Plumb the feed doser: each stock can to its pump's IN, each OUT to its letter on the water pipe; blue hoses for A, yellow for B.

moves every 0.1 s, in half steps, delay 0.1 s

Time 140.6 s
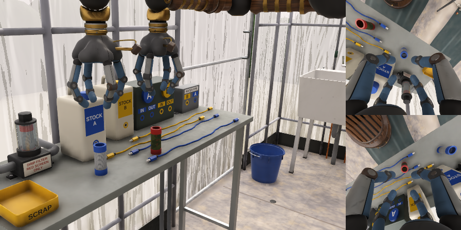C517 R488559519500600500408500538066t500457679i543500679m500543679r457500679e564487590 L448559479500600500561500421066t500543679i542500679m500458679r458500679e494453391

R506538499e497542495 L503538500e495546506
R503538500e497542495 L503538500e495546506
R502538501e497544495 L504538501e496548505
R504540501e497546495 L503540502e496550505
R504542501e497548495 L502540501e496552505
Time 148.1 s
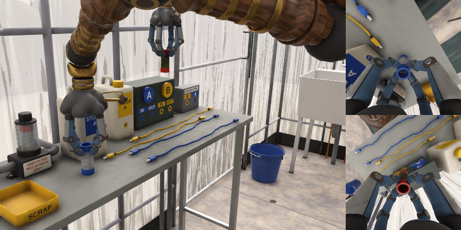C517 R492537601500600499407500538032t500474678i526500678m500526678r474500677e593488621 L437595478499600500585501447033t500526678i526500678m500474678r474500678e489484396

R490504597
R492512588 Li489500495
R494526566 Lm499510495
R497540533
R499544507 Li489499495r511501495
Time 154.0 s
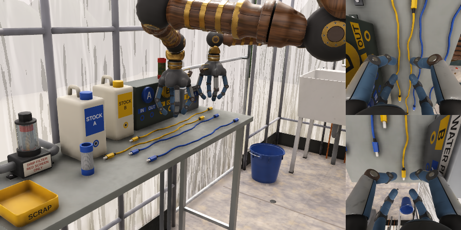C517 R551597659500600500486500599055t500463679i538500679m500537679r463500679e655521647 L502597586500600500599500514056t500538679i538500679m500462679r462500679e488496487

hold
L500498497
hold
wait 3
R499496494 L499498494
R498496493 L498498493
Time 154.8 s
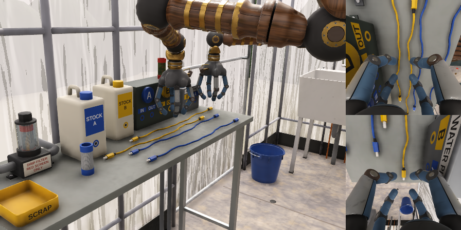C517 R551597659500600500486500599055t500463679i538500679m500537679r463500679e655521647 L502597586500600500599500513056t500538679i538500679m500462679r462500679e488496486

hold
hold
hold
R500518497t500504500i495500500m500495500r504500500
R500540497502498501500t500505500
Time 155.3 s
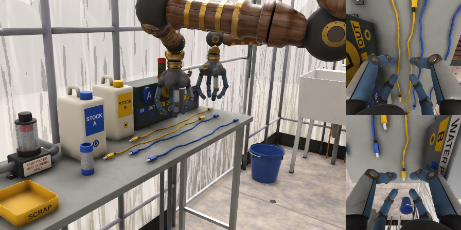C517 R550597659500600500486500599055t500463679i538500679m500537679r463500679e654521647 L502597586500600500599500513056t500538679i538500679m500462679r462500679e488496486

R498550496t500505500i495500500m500495500r505500500e488526496
R498546496500498500500t500503499i495500498m500495498r505500498
R500538497t500509496i486500494m500486494r514500494
R501530498t500500501i500500501m500500501r500500501
R500516497i504500502m500504502
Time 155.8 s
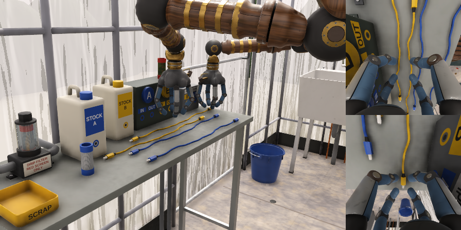C517 R550609659500600500484500599038t500471677i528500677m500528677r472500676e653527646 L502597586500600500599500513056t500538679i538500679m500462679r462500679e488496486

Rt500496502r494500503
hold
Rt500498500
Rr498500500
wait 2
Rt500502500i498500500m500498500r502500500
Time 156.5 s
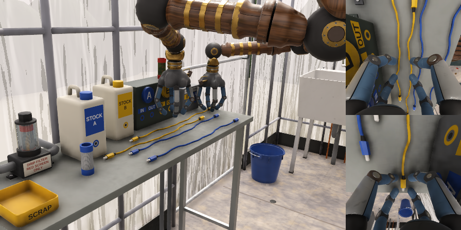C517 R550611659500600500484500599043t500468679i531500679m500531678r468500678e653528646 L502597586500600500599500513056t500538679i538500679m500462679r462500679e488496486

Rt500504500i496500500m500496500r504500500
Rt500504500
Rt500504500i495500500m500496500r504500500
Rt500504500i496500500m500496500r504500500
Rt500504500i495500500m500496500r504500500
Rt500504500i495500500m500496500r504500500
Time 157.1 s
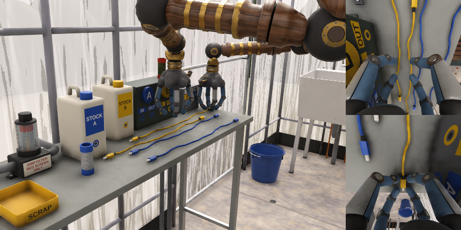C517 R550611659500600500484500599031t500475679i525500679m500525679r474500679e653528646 L502597586500600500599500513056t500538679i538500679m500462679r462500679e488496486

Rt500504500i495500500m500496500r504500500
Rt500504500i495500500m500495500r504500500
Rt500499500i501500500m500495500r505500500
Rm500495500r505500500
Rm500500499r502500500
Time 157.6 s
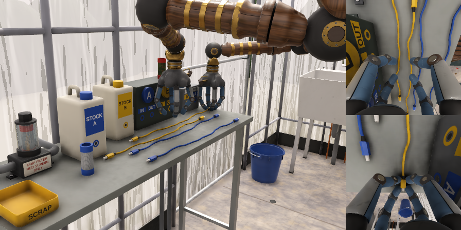C517 R550611659500600500484500599023t500477679i522500679m500520679r479500679e653528646 L502596586500600500599500513056t500538679i538500679m500462679r462500679e488496486

Rt500509496i487500494m500490494r510500494
Rt500517492i476500488m499480488r519501488
Rt500518491i474499486m499476486r522501486
Rt500512493i483496490m498483490r516502490
Rt500511494i486492492m498486492r511505494
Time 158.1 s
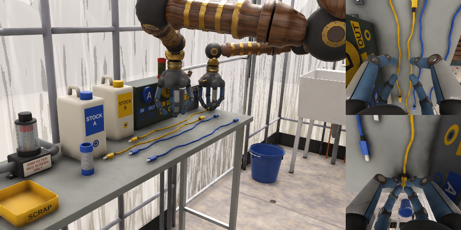C517 R550611659500600500484500599012t500482677i516505676m501513676r487496675e653528646 L502597586500600500599500513056t500538679i538500679m500462679r462500679e488496486

Ri485490492m498488493r508507496
hold
Rt500512493i485489491r508508495
Ri484488490m498487492r509508495
hold
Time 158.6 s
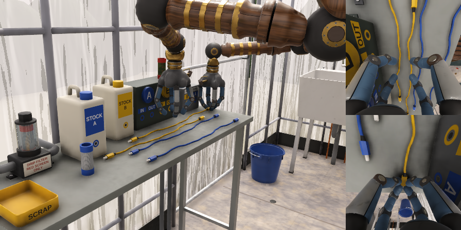C517 R550611659500600500484500599012t500482677i516505677m501513676r488497674e653528646 L502597586500600500599500513056t500538679i538500679m500462679r462500679e488496486

R502494497t500513492i483487489m498486491r509509494
R508482503t500514492i482486489
R517470514500502500500m498485491
R536472528500504500500t500515491i481485488r510510495e525484504
R549484538500506500500i480484487m498484490e533490503
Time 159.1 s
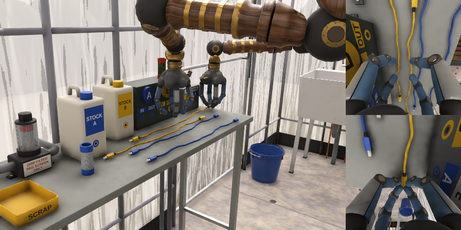C517 R552607661500600500485500599011t500481677i516505677m501512675r488497674e655527646 L502597586500600500599500513056t500538679i538500679m500462679r462500679e488496486

R535494527t500516490r510511494e520498500
R512498507i479483486r511511493
R500498497t500517489i478483485
hold
Rt500518489i477483484m498484490r511511493
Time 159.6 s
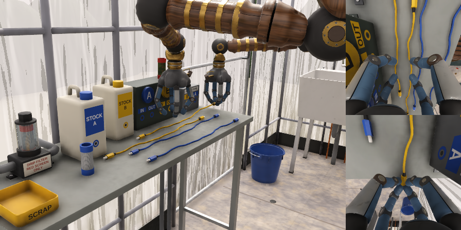C517 R558606666500600500487500599011t500481677i516504677m501511675r489498674e661525647 L502597586500600500599500513056t500538679i538500679m500462679r462500679e488496486

Rt500519488i476482483m498484489
R517496511500502500500m498483489r512512492
R541494532500506500500i475482482
R557492547500508500500
R562490551500506500500e540496498
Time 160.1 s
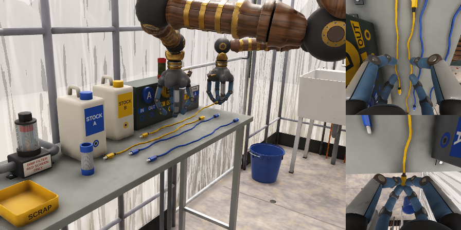C517 R564606671500600500490500600010t500481677i516504677m501511675r489498674e664525646 L502597586500600500599500513056t500538679i538500679m500462679r462500679e488496486

R559492554500504500500r511512493e531492499
R556494559e524496499
R552498561e520498498
R549498561e511498499
R547496560m497484490r510513494e508496499
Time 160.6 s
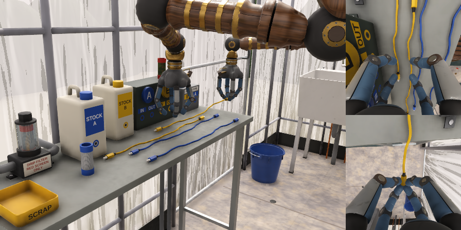C517 R579605687500600499493501600010t500481677i516504677m501511675r489498674e674524646 L502597586500600500599500513056t500538679i538500679m500462679r462500679e488496486

R542496553
R537498544
R530498533t501520487
R518496522
R507496508
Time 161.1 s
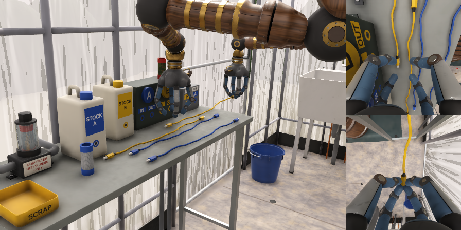C517 R589605701500600499493501600010t500481677i516504677m501511675r489498674e677524646 L502596586500600500599500513056t500538679i538500679m500462679r462500679e488496486

hold
R501498496503500500500
hold
hold
hold
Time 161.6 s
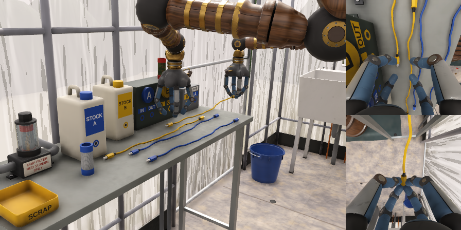C517 R589605701500600500493500600010t500481677i516504677m501511675r489498674e678523646 L502597586500600500599500513056t500538679i538500679m500462679r462500679e488496486

R500496497 L493518502503502505500t500494500i495500500m500505500r504500500
Rt501521487m497485491 L483538505507504511500e503516510
L483548505507504511500m500505500r504500500e503522510
L485544506507502508500t500497499i497500499m500504499r503500499e503524510
L490540503t500493497i490500496m500510496r510500496e503528510
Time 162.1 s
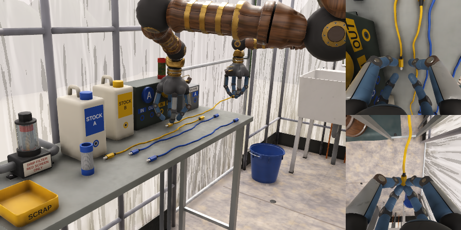C517 R589605701500600500493500600010t500482677i516504677m501511675r489498674e678523646 L499605587494600504599505511045t500532679i533500679m500467679r466500679e488498487

L494530501t500501500i499500500m500501500r502500500e505524514
Rt501521486r509512494 L498518499t500502501m500498501
hold
Li502500501r498500501
Lt500501501
hold
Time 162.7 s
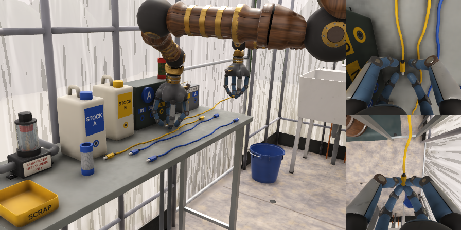C517 R589605701500600500493500600010t500482677i516504677m501511675r489498675e678523646 L497611588493600505599506511042t500531679i531500678m500469679r469500678e488502488

Lt500501500
hold
Rt501521486m497485491 Lt500502500
Rt501522486r509511494 Lt500498500i498500500m500502500r502500500
Rt501522486 Lt500496500i495500500m500504500r504500500
Rt501522485 Lt500495500m500504500r505500500
Rt501522485 Lt500495500i495500500m500505500r505500500
Rt501522485 Lt500495500i495500500m500505500r505500500
Rt501522485 Lt500495500i495500500m500505500r505500500
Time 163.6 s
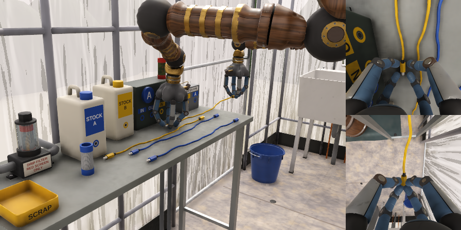C517 R589605701500600500493500600010t500482677i516504677m501511675r489498674e678523646 L497611588493600505599506511032t500526679i526500679m500474679r474500679e488502488

Rt501522485m497486491 Lt500495500i495500500m500505500r505500500
Rt501522485 Lt500495500i495500500m500505500r505500500
Rt501522485 Lt500501500i500500499m500505500r505500500
Rt501522485 Lm500505500r505500500
Rt501522485 Lt500499499i498501499m500501499r501500499
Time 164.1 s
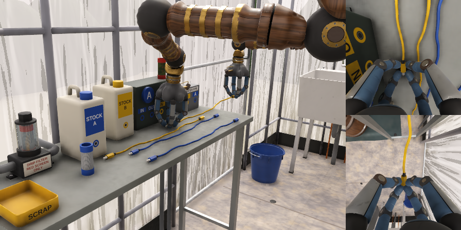C517 R589605701500600500493500600010t500482677i516504677m501512675r489498674e678523646 L498610588493600505599506511022t500522679i523499679m500480679r480500679e488502488

Rt501522485 Lt500490496i487501495m500511494r511500494
Rt501522485i474482481 Lt500484492i478500489m500519488r519499488
Rt501522485 Lt500482490i474500485m500524485r524500485
Rt501522485 Li476502486
Rt501522485 Li480505488m498518489r517498490
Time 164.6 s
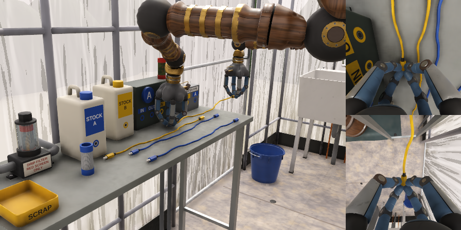C517 R589605701500600500493500600010t500482677i516504677m501512675r489498674e678523646 L497610588493600505599506511008t500516676i515496676m501488675r489502675e488502488

Rt501522485 Lt500487492i480506487r516497489
Rt501522485 Lt500486492m498518488r517497489
Rt501522485m497486492 Li479507486
Rt501522485 Li478507485r517496488
Rt501522485 Lt500485491i477508485m498519487r518496488
Rt501522485
Rt501522485 L500496497
Rt501522485 L504484495i477509484r517495488
